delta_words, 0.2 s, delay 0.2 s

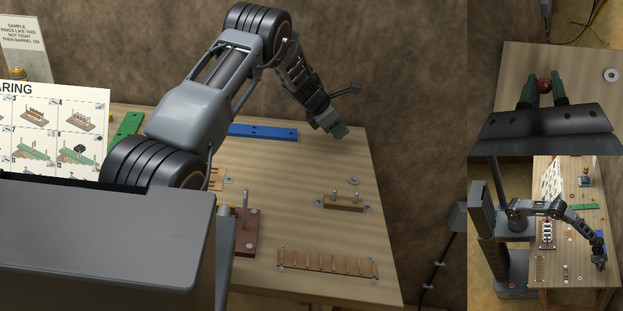R 305 602 932, 67 74 10, 14 0 -99, 23. Base. Camera 1522, 2 60 80, 100 -3 0

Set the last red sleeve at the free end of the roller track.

R left 32 up 13 near 41 cw 17 close 9 B500500500
